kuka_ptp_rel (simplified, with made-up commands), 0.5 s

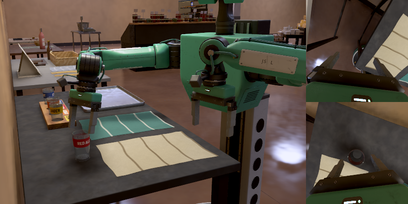R joints 87 31 -83 95 -103 86 -131, 661 -103 972, 25 6 -97, 24 -97 0, 87. L joints 101 63 -87 125 101 -97 63, 456 281 1030, 0 0 -100, 0 -100 0, 110. Torso joints 591. Base. Camera 1111 812 1330, -62 -74 -27, -77 64 -1

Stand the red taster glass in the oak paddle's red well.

R: PTP_REL {A1 -3.22, A2 -0.98, A3 -1.85, A4 -2.28, A5 -3.02, A6 -3.60, A7 -0.70}
L: PTP_REL {A1 0.01, A2 0.03, A3 0.00, A4 0.05, A5 0.00, A6 0.01, A7 0.02}
